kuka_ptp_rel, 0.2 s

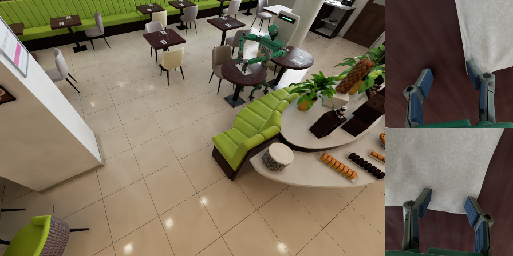R joints 105 22 49 91 -74 -56 -19, 539 -179 762, 1 0 -100, 97 -22 0, 57. L joints 93 1 54 42 -61 -67 -69, 677 115 763, 3 -1 -100, -97 24 -3, 57. Torso joints 239. Base. Camera 2725 1856 2427, -31 -53 -79, -87 49 2

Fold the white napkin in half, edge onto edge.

R: PTP_REL {A1 2.37, A2 0.67, A3 0.47, A4 1.47, A5 1.19, A6 -1.38, A7 -0.02}
L: PTP_REL {A1 2.21, A2 1.24, A3 1.23, A4 2.63, A5 -0.71, A6 -1.08, A7 1.74}
